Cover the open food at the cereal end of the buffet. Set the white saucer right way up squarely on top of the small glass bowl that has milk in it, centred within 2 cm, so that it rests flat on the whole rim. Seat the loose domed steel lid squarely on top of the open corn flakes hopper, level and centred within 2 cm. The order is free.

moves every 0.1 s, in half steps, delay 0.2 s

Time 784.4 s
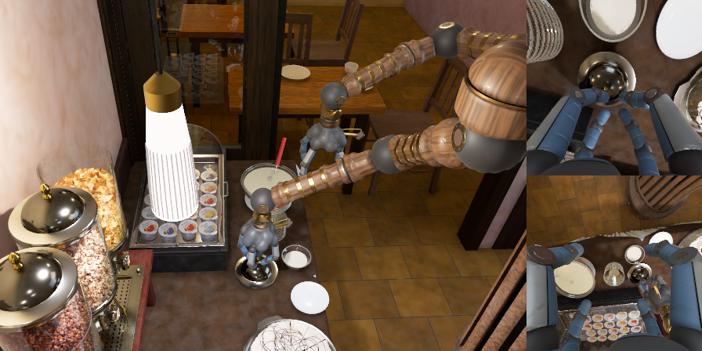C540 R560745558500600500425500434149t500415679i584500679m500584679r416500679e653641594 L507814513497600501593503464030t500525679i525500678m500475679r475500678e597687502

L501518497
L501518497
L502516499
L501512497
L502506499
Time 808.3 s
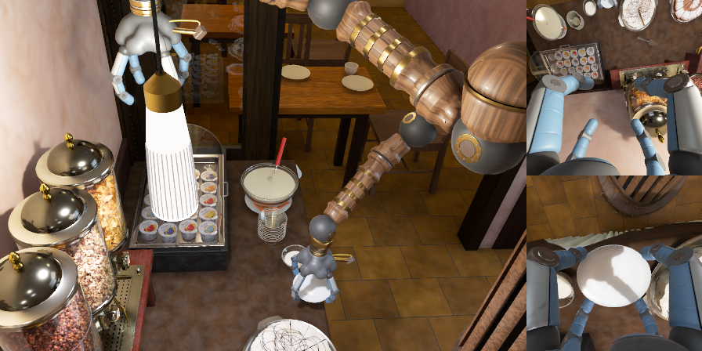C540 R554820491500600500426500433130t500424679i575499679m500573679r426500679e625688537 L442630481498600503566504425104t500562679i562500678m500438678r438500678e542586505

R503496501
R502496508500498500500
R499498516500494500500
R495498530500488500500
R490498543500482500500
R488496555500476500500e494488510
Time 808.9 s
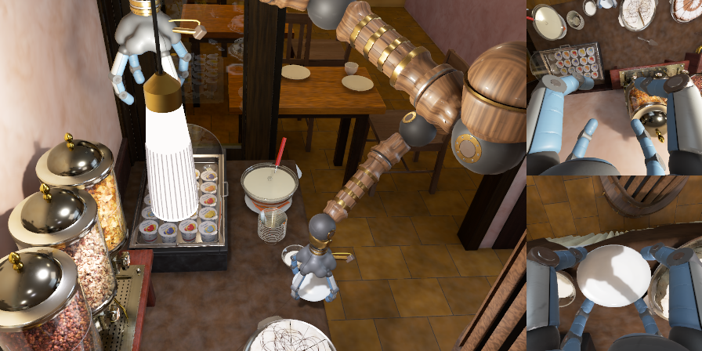C540 R554820493500600500428500431130t500424679i575499679m500573679r426500679e625687537 L442629481498600503566504425104t500562679i562500678m500438678r438500678e542586505

R485496568500472500500e493486513
R481496574500472500500e496490509
R483498573500472500500e497494504
R484496571501470502500e494496501
R483496569501470502500t500505500i496499500m499494500r506499500e494496496
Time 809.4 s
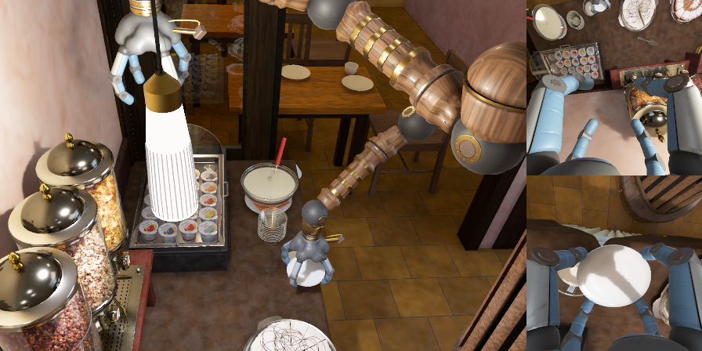C540 R549820509500600500446500416130t500424679i575499679m500573679r426500679e625685541 L442629481498600503566504425104t500562679i562500678m500438678r438500678e542586505

R486496561501474502500e492498493
R489498550500480500500
R495506534500486500500
R499514521503492501500
R502514508503496501500
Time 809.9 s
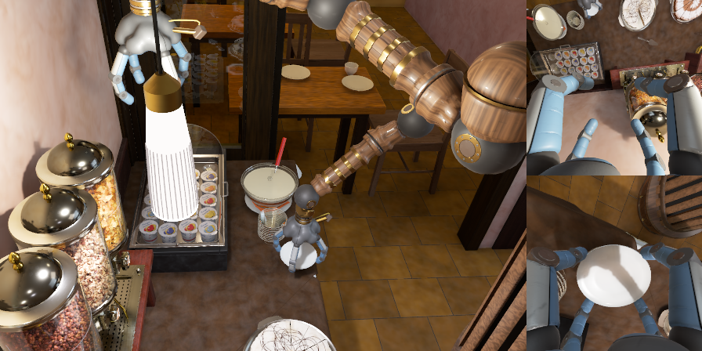C540 R544821527500600500469500405129t500424679i575499679m499573679r427500679e624683542 L442629481498600503566504425104t500562679i562500678m500438678r438500678e542586505

R505512502
R505512497
R504508500t500503500i497499500m499496500r504500500
R504502500t500501500i499500500m500499500r501500500
Rt500499500i501500500m500501500r499500500
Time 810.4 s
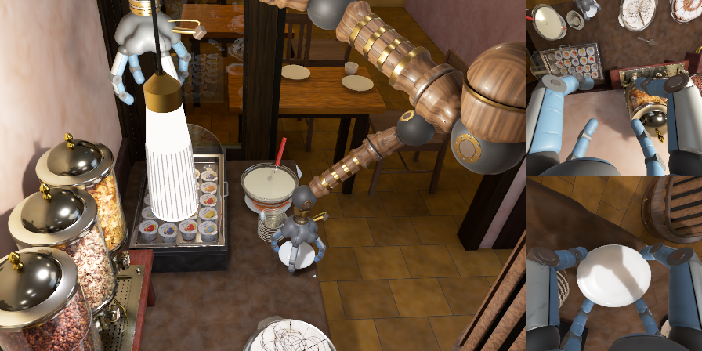C540 R543825530500600500473500404129t500424679i575499679m499573679r427500679e623686535 L442629481498600503566504425104t500562679i562500678m500438678r438500678e542586505

Rt500499500r498500500
Rt500498500i502500500m500502500r498500500
Rt500497500i503500500m500503500r497500500
Rt500494500i506500500m500508500r493500500
Ri506501500m500508500r492500500
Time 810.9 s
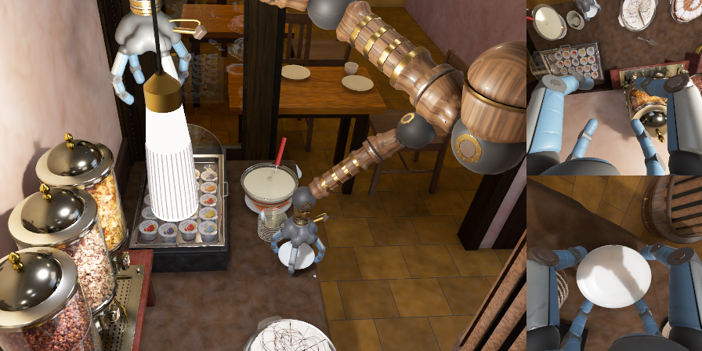C540 R543826530500600500473500404132t500423679i576499679m499574679r425500679e623687534 L442629481498600503566504425104t500562679i562500678m500438678r438500678e542586505

hold
Rm501503500
hold
hold
hold
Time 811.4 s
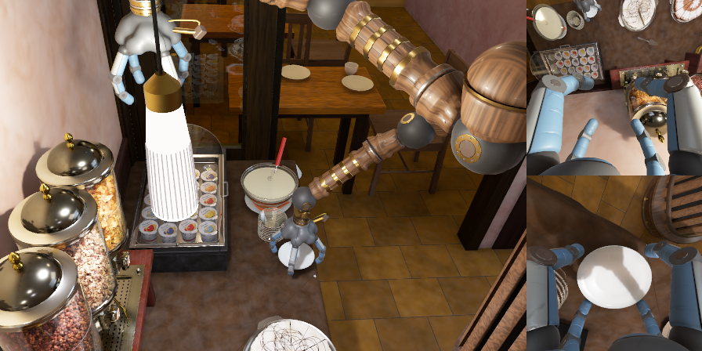C540 R543826530500600500473500404147t500417679i583500679m500583679r417500679e623687534 L442629481498600503566504425104t500562679i562500678m500438678r438500678e542586505

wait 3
R506494499
R504486500
R504476500
R504466498
R504458498
R506440499e505466555
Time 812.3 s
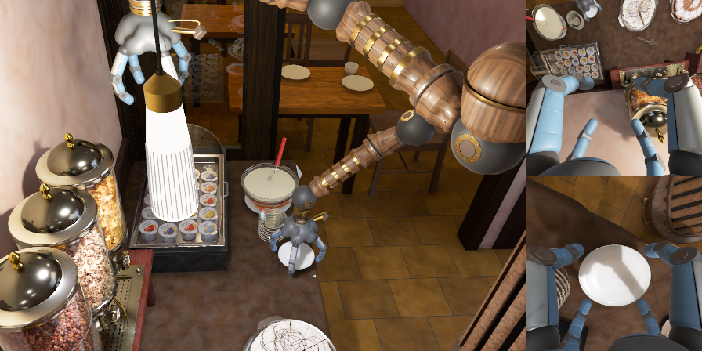C540 R543824530500600501473501404147t500417679i583500679m500583679r417500679e624685537 L442629481498600503566504425104t500562679i562500678m500438678r438500678e542586505

R513424503e511454571
R535420512e527456585
R561426519e546460591
R581436527e559464591
R586444529e564466582
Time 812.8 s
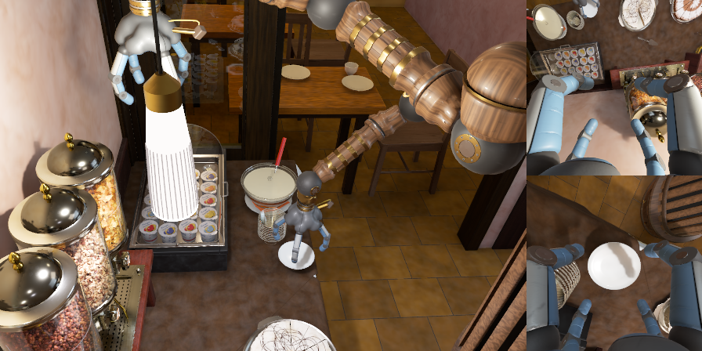C540 R547807531499600501473501404147t500417679i583500679m500583679r417500679e628675557 L442630481498600503566504425104t500562679i562500678m500438678r438500678e542586505

R580452525e557472565
R566460521e547476548 L504498498
R547474514e530484529
R529486508
R513492503
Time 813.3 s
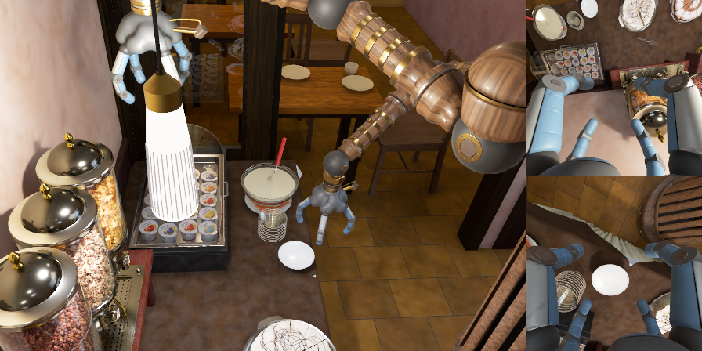C540 R567793538499600501473501404147t500417679i583500679m500583679r417500679e645666580 L442629481498600503566504425104t500562679i562500678m500438678r438500678e542586505

hold
hold
hold
hold
hold
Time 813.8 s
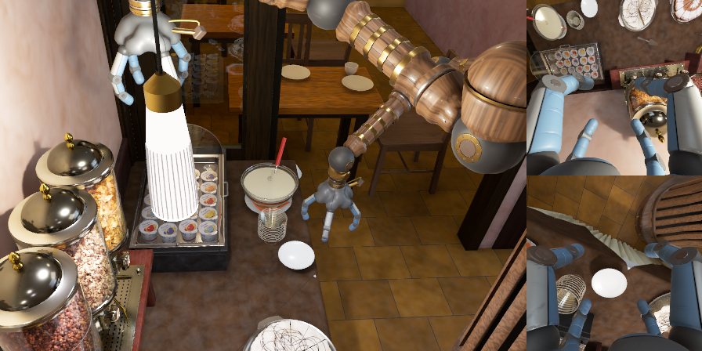C540 R570791539500600501473501404147t500417679i583500679m500583679r417500679e648664582 L442630481498600503566504425104t500562679i562500678m500438678r438500678e542586504

hold
hold
hold
hold
hold
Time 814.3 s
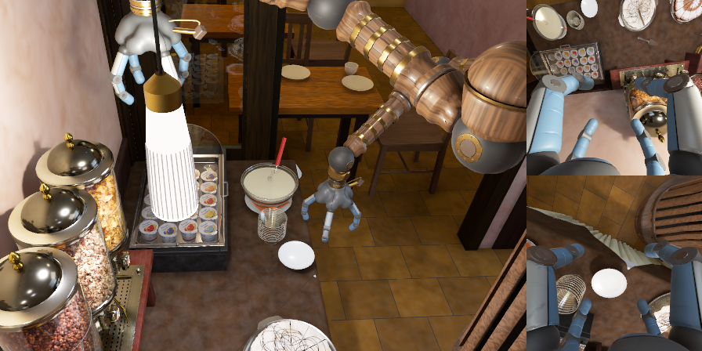C540 R571791539500600501473501404147t500417679i583500679m500583679r417500679e648664582 L442629481498600503566504425104t500562679i562500678m500438678r438500678e542586504

hold
hold
hold
hold
hold
